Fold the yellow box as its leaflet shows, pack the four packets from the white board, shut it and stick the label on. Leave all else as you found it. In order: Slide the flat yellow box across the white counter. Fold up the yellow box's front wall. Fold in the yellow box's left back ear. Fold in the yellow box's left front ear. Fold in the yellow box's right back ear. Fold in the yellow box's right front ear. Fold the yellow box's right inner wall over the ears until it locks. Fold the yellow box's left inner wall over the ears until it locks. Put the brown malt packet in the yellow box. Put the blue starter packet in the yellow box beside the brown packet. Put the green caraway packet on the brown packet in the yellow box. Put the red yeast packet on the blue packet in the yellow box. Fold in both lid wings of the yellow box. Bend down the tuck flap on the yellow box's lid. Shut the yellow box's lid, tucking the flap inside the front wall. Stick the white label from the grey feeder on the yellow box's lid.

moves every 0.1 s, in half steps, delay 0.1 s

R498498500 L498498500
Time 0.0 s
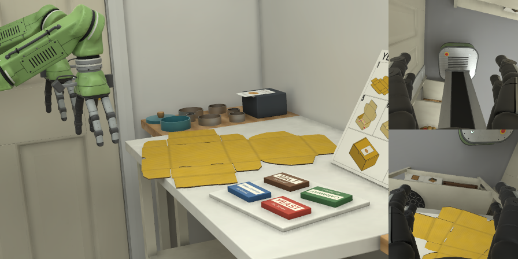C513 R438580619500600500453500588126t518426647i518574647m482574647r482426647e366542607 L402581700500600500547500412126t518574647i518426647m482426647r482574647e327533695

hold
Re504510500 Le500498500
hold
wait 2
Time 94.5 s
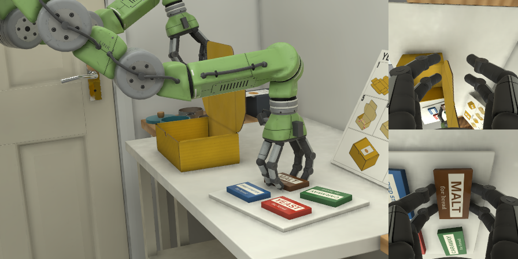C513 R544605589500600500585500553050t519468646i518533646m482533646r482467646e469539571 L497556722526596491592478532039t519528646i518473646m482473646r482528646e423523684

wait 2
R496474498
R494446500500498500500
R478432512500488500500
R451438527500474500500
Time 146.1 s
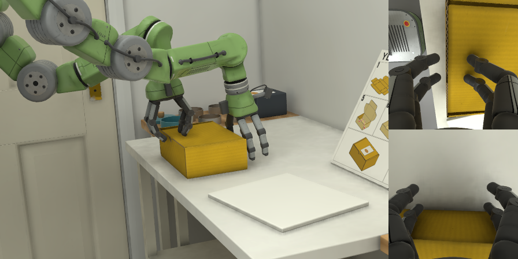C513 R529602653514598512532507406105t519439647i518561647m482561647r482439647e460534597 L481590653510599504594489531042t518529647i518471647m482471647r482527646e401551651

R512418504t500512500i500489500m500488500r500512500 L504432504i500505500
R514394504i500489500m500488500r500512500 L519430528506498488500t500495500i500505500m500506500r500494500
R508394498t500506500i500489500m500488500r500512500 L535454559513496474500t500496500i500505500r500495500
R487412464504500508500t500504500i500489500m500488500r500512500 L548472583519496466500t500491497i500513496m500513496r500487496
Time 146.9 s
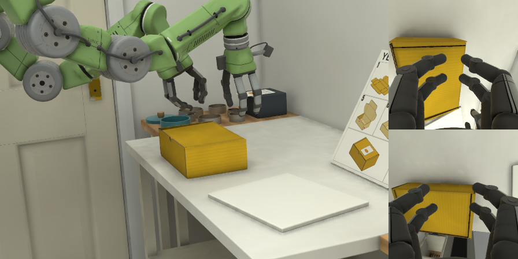C513 R523570636502597523531521407059t519459647i518534647m482532647r482468647e458535585 L498574678543588522582452530023t518520646i518480647m482481647r482519647e402552654

R444454395515496524500t500512500i500487500m500488500r500512500e477488435 L558476591523496457500r500501500e496512506
R462468433508498518500t500512500i500487500m500488500r500512500e487480458 L558478593523496457500
R483488474t500512500i500488500m500493500r500511500e498480484 L554478589521494460500
Rt500512500i500494500m500494500r500505500e502490498 L535488561513496474500
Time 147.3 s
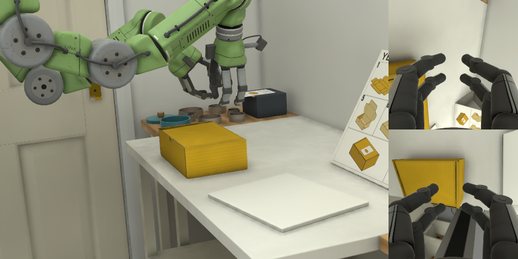C513 R515564621491595530530531410029t519474647i518519647m482519647r482482647e454533575 L510569698564568536565427524024t518520647i518480647m482480647r482520647e401555657

Rt500512500i500495500m500496500r500504500 L515494526506498488500
Rt500505498i500490496m500489497r500510497
R496498496t500501500i500498500m500498500r500501500
Rt500503500i500496499m500496499r500503499 L496496496
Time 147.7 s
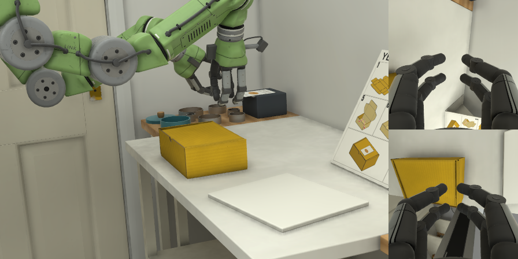C513 R515564622491595529530531410012t519483646i518511645m482511645r482489645e454532575 L513568701567564538561424522024t518520647i518480647m482480647r482520647e401556657

Rt500511497i500488495m500489495r500511495
Rt500502501i500503501m500503501r500497501
R498500500t500498501i500506502m500506502 L500502500
hold
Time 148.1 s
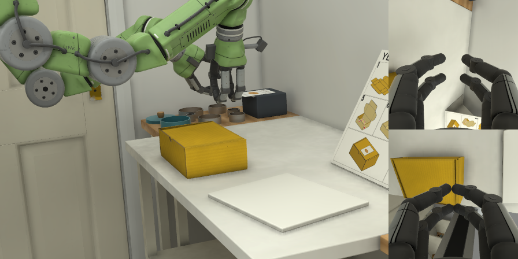C513 R515564622491595529529531410008t519487646i518511646m482511646r482488646e454532575 L512568701567564538561424522024t518520647i518480647m482480647r482520647e401556657

Rr500497501
hold
hold
B500502500
L498498500 B500509500
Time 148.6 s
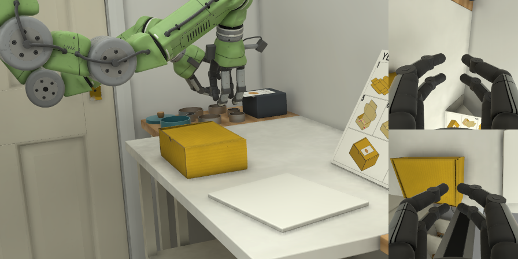C513 R515564622491595529530531410012t519486647i518514647m482514647r482486647e454532575 L512568701567564538560424522024t518520647i518480647m482480647r482520647e401556657

B500520500
R496498504 B500531499
B500541499
B500550500
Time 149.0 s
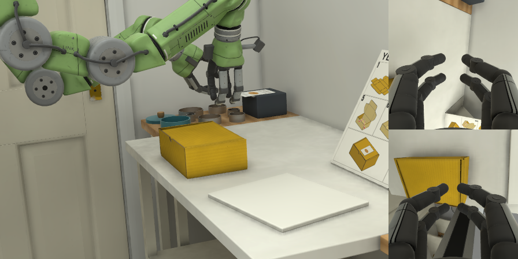C513 R513564627490595530529531410013t519486647i518514647m482514647r482486647e452532582 L511568706567564539561424522024t518520647i518480647m482480647r482520647e399556664

B500556500
B500560500
B500561500
B500561500
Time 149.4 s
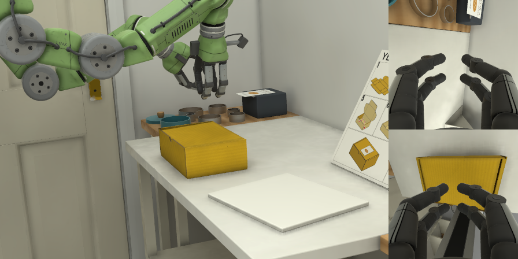C513 R504564653491595529529531410013t519486647i518514647m482514647r482486647e442532610 L502568732567564538561424522024t518520647i518480647m482480647r482520647e389556692

B500558499
B500553499
B500546500
B500538500
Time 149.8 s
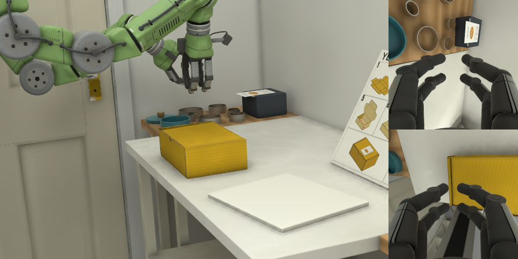C513 R496564676491595529529530409013t519486647i518514647m482514647r482486647e435532631 L494568755567564538561424522024t518520647i518480647m482480647r482520647e382556713

B500528500
B500517500
hold
hold
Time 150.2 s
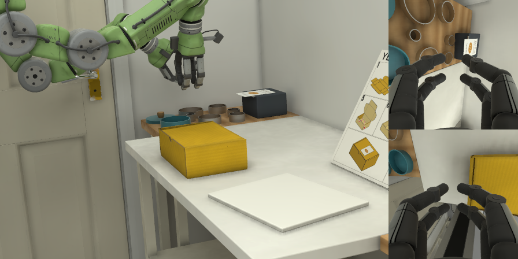C513 R493564686491595529529530409013t519486647i518514647m482514647r482486647e432532639 L491568765567564538560424522024t518520647i518480647m482480647r482520647e380556721

hold
hold
hold
hold
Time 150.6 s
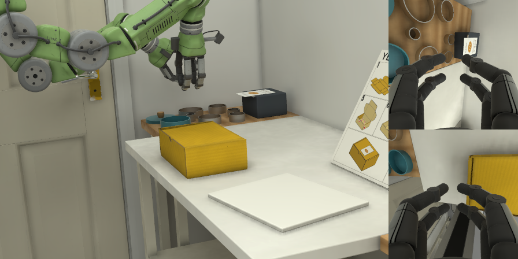C513 R493564684491595530529531410013t519486647i518514647m482514647r482486647e433532638 L491568763567564538561424522024t518520647i518480647m482480647r482520647e380556720

L536522521502500490500
L579542534506500482500
L599554540506502482500
L597554538506502484500
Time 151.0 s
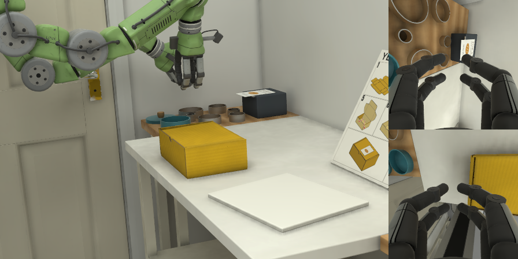C513 R493564685491595529529531409013t519486647i518514647m482514647r482486647e433532639 L502574769571558539555419520024t518520647i518480647m482480647r482520647e387555723

L583552532504500488500
L569546526
L556542521
L548536517
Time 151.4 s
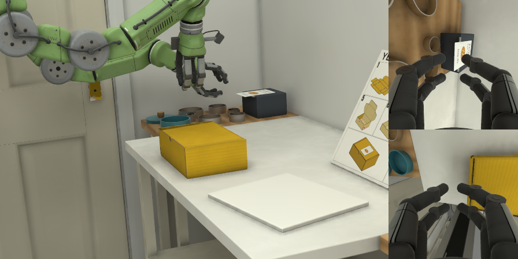C513 R493564685491595529529531409013t519486647i518514647m482514647r482486647e432532639 L519584776575552540549415519024t518520647i518480647m482480647r482520647e400550728

L528522509
hold
L498500498
hold
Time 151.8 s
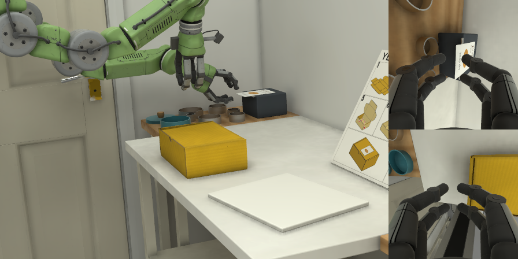C513 R493564685491595529529531409013t519486647i518514647m482514647r482486647e432532639 L525589778575552540549415518024t518520647i518480647m482480647r482520647e404547729

L500498500t500498500i500502500m500502500r500498500
L516504504t500496499i500507498m500507498r500493498
L534510507500500502500t500498500i500503500m500503500r500498500
L540510507t500498500i500504499m500504499r500496499
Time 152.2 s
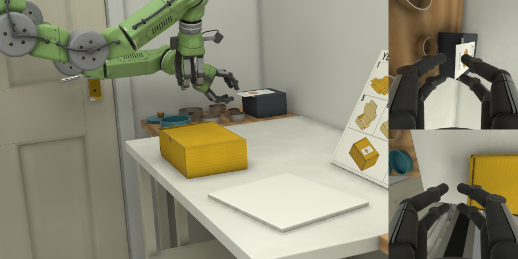C513 R493564685491595529529531409013t519486647i518514647m482514647r482486647e432532639 L526589778575552540549415519020t518518646i518482647m482482646r482518646e406546729

L536508509t500493497i500510496m500510496r500490496
L528508509t500499500i500499500m500499500r500500501
L518502508
L508500502r500506502
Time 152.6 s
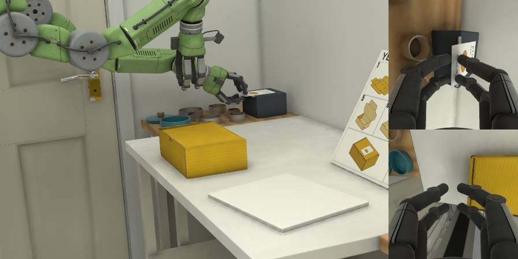C513 R493564685491595529529531409013t519486647i518514647m482514647r482486647e432532639 L535592780575553540550415518011t518514645i518488645m482488645r482512645e417537733

hold
L496498498
Lt500498500i500502500m500502500r500497500
Lt500496500i500504500m500504500r500496500
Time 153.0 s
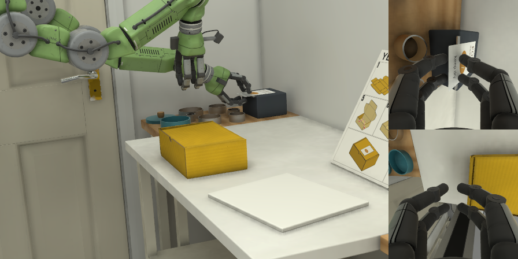C513 R493564685491595529529531409013t519486647i518514647m482514647r482486647e432532639 L536592780575553540550415518016t518516646i518484646m482484646r482517646e418536733

Lr500496500
Lt500496500i500504500m500504500r500495500
Lt500496500i500504500m500504500r500495500
Lt500496500i500504500m500504500r500495500
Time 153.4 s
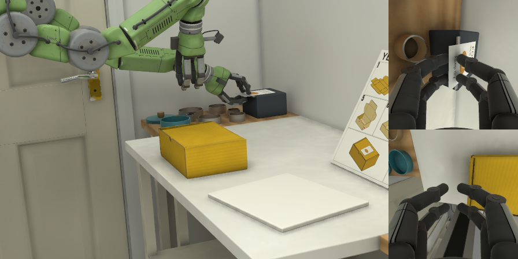C513 R493564685491595529529531409013t519486647i518514647m482514647r482486647e432532639 L536592781575553540550415518007t518511646i518488646m482488646r482511647e418536733

Lt500496500i500504500m500504500r500501500
Lt500496500i500504500m500504500r500501499
Lt500501500i500505500m500504500
Lt500501500i500506500m500504501
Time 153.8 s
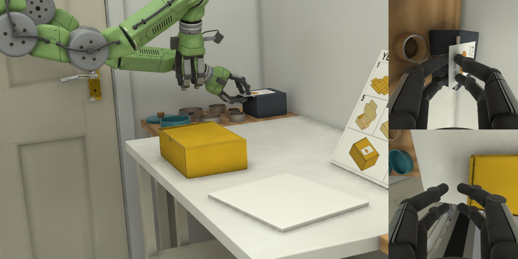C513 R493564685491595529529531409013t519486647i518514647m482514647r482486647e432532639 L536592780575553540550415518001t518508647i518490647m482492646r482511647e418536733

L498496500t500493497i500509496m500507497r500490497
Lt500485493i500516491m500515491r500481492
Lt500481491i500522487m500521487r500475488
Li500520488r500478488
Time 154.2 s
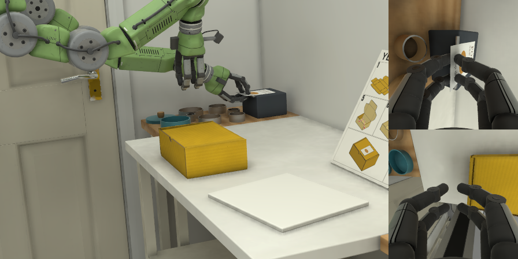C513 R493564685491595529529531409013t519486647i518514647m482514647r482486647e432532639 L536591781575553540550415518000t518506646i518494646m482496645r482508646e418536733

Lt500484492r500479489
hold
hold
L492494498
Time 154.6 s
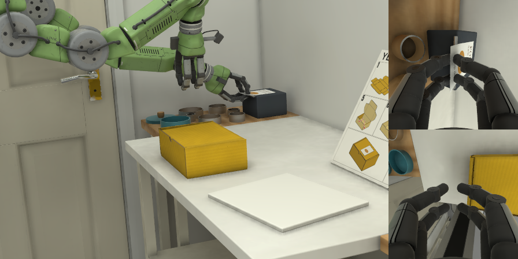C513 R493564685491595529529531409013t519486647i518514647m482514647r482486647e432532639 L536591781575552540550415518000t518506646i518494646m482496645r482508645e418536733

L490480496
L498466500
L510446504
L512426504
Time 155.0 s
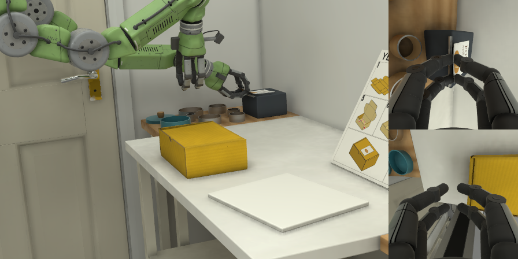C513 R493564685491595529529531409013t519486647i518514647m482514647r482486647e432532639 L537585781575553540550415518000t518505646i518495645m482497645r482507645e417537733

L500418498
L468410487
L433410476i500519490m500518489
L399430464
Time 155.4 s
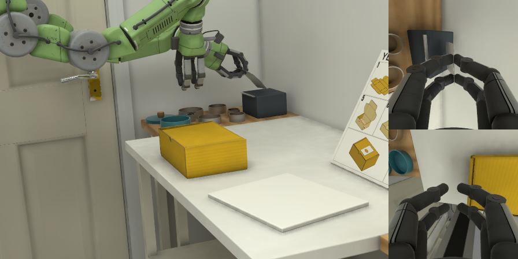C513 R493564685490595529529531409013t519486647i518514647m482514647r482486647e432532639 L531567779575553540550416519000t518505646i518495645m482497645r482507645e410541731

L377450455
L361472451
L367480453
L415492470
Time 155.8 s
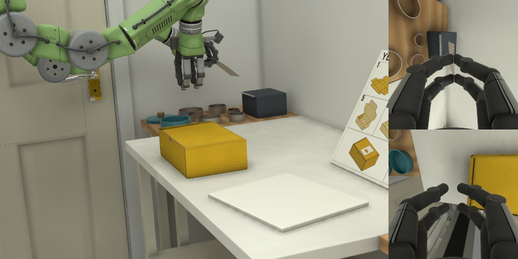C513 R493564685491595529529531409013t519486647i518514647m482514647r482486647e432532639 L504559769575553540550415518000t518505646i518495645m482497644r482507645e388553723

L468498489
hold
Lt500484491m500517491
hold
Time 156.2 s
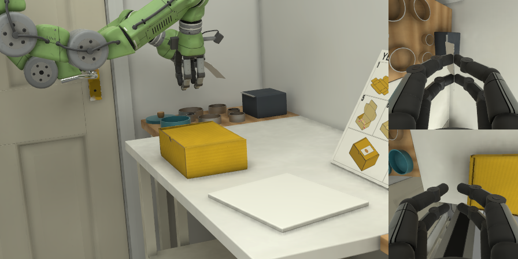C513 R493564685491595529529531409013t519486647i518514647m482514647r482486647e433532639 L500559768575553540550415518000t518505646i518495645m482497644r482507645e384554722

hold
hold
L494498500
L496500500
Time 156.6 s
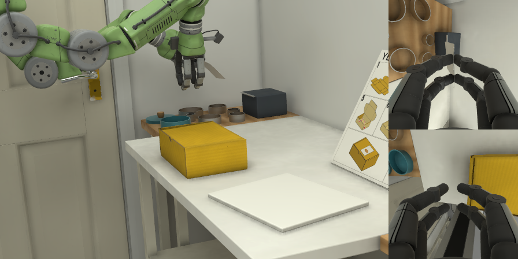C513 R493564685491595529529531409013t519486647i518514647m482514647r482486647e432532639 L500559768575553540550415518000t518505646i518495645m482496645r482507645e384554722

hold
hold
hold
B500497500
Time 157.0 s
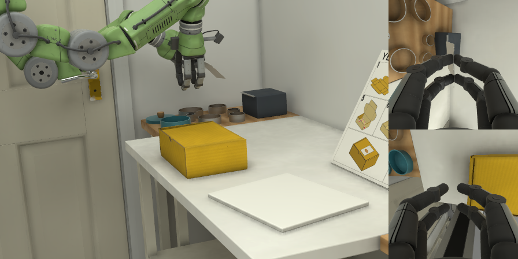C513 R493564685491595529529531409013t519486647i518514647m482514647r482486647e433532639 L500559768575553540550415518000t518505646i518495645m482496645r482507645e384554722

B500490500
B500479500
B500468500
B500457500
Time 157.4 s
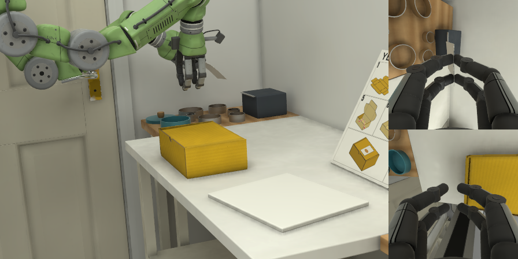C513 R495564679491595529529530409013t519486647i518514647m482514647r482486647e435532631 L502560762575553540550415519000t518505646i518495645m482496645r482507645e386554715

Lr500479488 B500449500
L502496492502500500500 B501443501
B501440501
L496500502 B500437501
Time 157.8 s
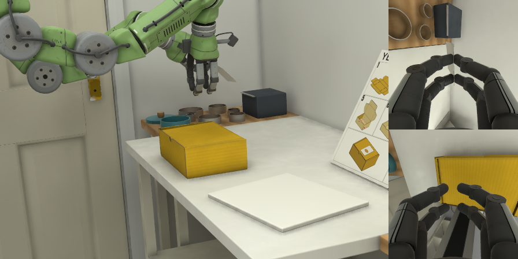C513 R503564656491595529529531410013t519486647i518514647m482514647r482486647e443532610 L510559739575553540550415518000t518505646i518495645m482496645r482507645e394554693

B500437500
B500439500
B501444500
B500450501
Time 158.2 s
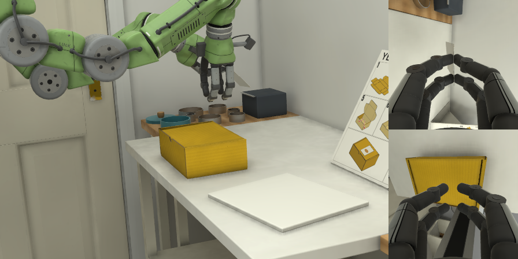C513 R512564631491595529529531410013t519486647i518514647m482514647r482486647e451532586 L518559715575553541550415518000t518505646i518495645m482496645r482507645e402554669

Lt500483490m500516491 B500458501
B500467500
B501478500
B500489500
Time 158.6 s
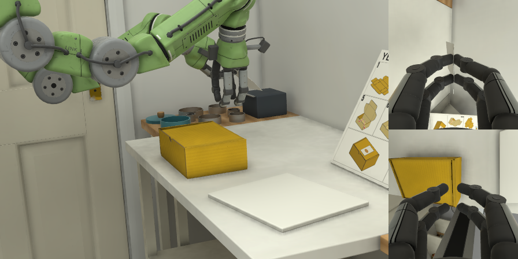C513 R517564617490595530529531410013t519486647i518514647m482514647r482486647e456532572 L523559700575553541550415518000t518505646i518495645m482496645r482507645e407554655

hold
hold
hold
hold
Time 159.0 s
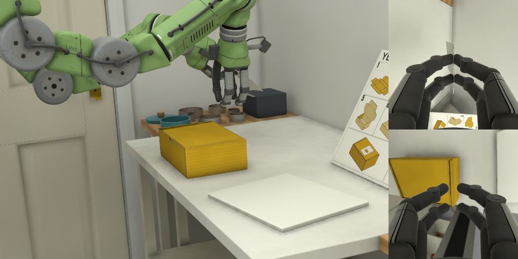C513 R516564618491595529530531410013t519486647i518514647m482514647r482486647e456532571 L523559701575553541550415518000t518505645i518495645m482496645r482507645e407554655

hold
R500524490 L475494449502502500500
R500544488 L446492407504504500500
R496534490 L431496388506506500500
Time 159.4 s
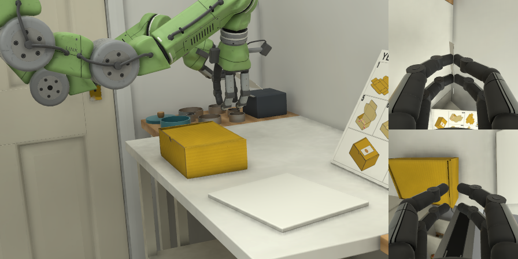C513 R517569617490595529529531410013t519486647i518514647m482514647r482486647e455535571 L518559692575552540550415517000t518505645i518495645m482496645r482507645e401556651

L429498388506506498500i500518490m500516492r500479488
L431506390504506498500
L433514389504506500500
L437520389506506500500
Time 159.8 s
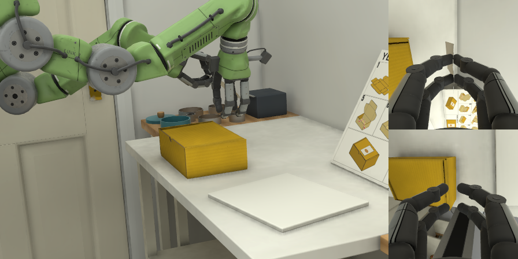C513 R516570616491595529530531410013t519486647i518514647m482514647r482486647e455536570 L504560669577550539550414511000t518505645i518494645m482496645r482507645e384558647

R500500500 L437526389506506500500
L435530389504506500500
L440530399504506500500
L461520435
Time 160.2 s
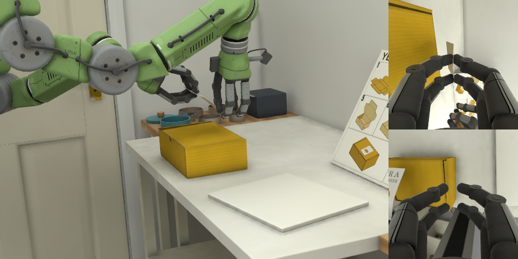C513 R516570616490595529530531410013t519486647i518514647m482514647r482486647e455536570 L491565646579548538550414506000t518505645i518494645m482496645r482507645e374558651

L483510474
hold
hold
hold
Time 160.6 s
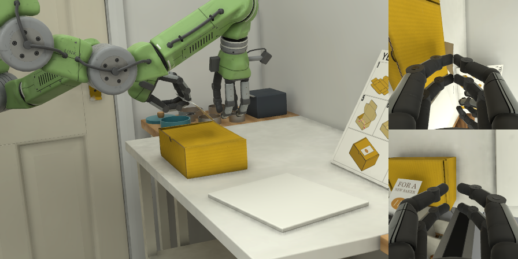C513 R516570616490595529530531410013t519486647i518514647m482514647r482486647e455536570 L489567643579549538551414505000t518505645i518494645m482496645r482507645e373557652

hold
R496498502
R496498504 L498498500
hold
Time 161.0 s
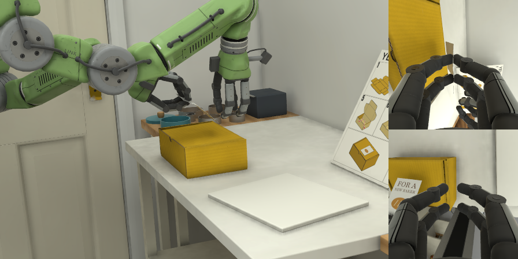C513 R516570617491595529530531410013t519486647i518514647m482514647r482486647e455536571 L489567643579549538551414505000t518505645i518494645m482496645r482507645e373557652

hold
hold
R500506500500498500500 L514518506500498502500
R502514502 L526536511498494504500
R504520502 L524544511498494504500i500519491m500515493r500478488
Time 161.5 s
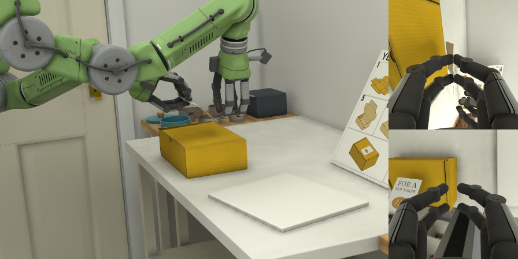C513 R516571617490595529530531410013t519486647i518514647m482514647r482486647e455536571 L491569644578549539551414506000t518505645i518494645m482496645r482507645e375558650

R504520502502498500500 L514540506498496506500
R504520502 L500534500498498508500
R502520502500498500500 L490528496496500508500
R502518502500498500500 L484526494496500510500
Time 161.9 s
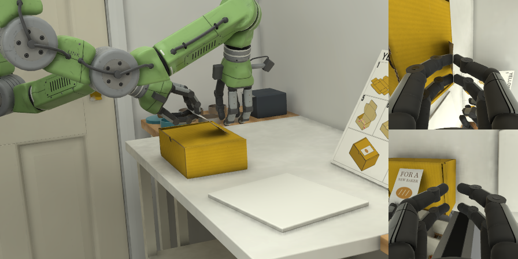C513 R518576618490595530531531410013t519486647i518514647m482514647r482486647e456538571 L494578645574554540555417509000t518505645i518494645m482496645r482506645e377559650

R502516504500496500500 L484524496496498512500
R500510502500498500500 L488520496496498512500
R500504500 L492516496496500512500
L494508496
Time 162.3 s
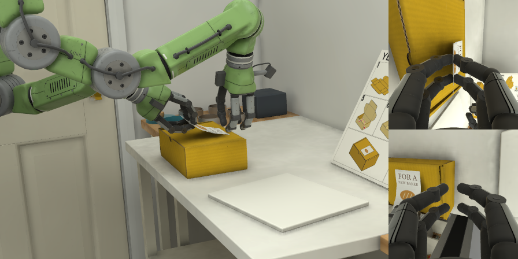C513 R519579618489595529533531411013t519486647i518514647m482514647r482486647e456538571 L491583644569561539562422511000t518505645i518494645m482496645r482506645e378558649

L496502498
hold
hold
hold
hold
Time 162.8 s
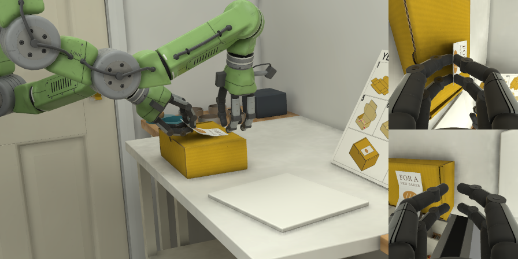C513 R519579618489595529533531411013t519486647i518514647m482514647r482486647e456538571 L491584644568562538563424512000t518505645i518494645m482496645r482506645e378558649

R498498500 L500500502
hold
hold
hold
